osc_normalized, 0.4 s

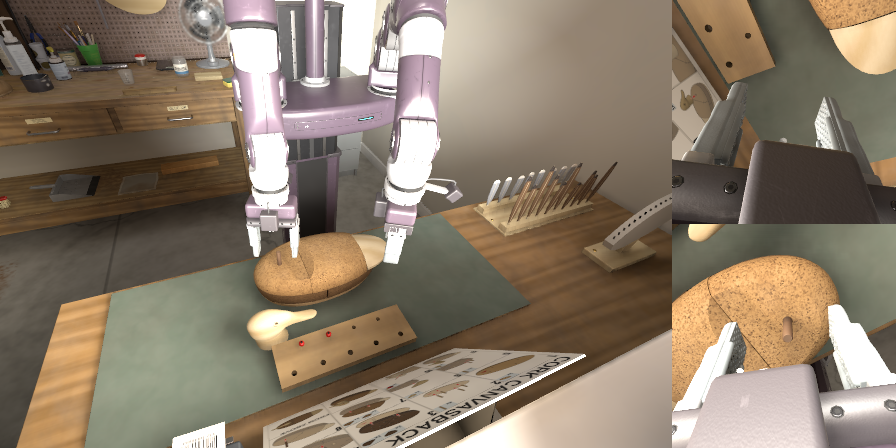R 393 -256 161, 12 -5 -99, -39 -92 0, 71. L 512 -44 210, 0 1 -100, -84 54 0, 59. Base. Camera 869 -335 644, -69 32 -65, 39 92 4

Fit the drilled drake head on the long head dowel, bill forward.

[0.167, -0.088, -0.025, 0.018, 0.040, -0.465, -0.67, 0.000, 0.000, 0.000, 0.000, 0.000, 0.000, -0.26, 0.000, 0.000, 0.000]
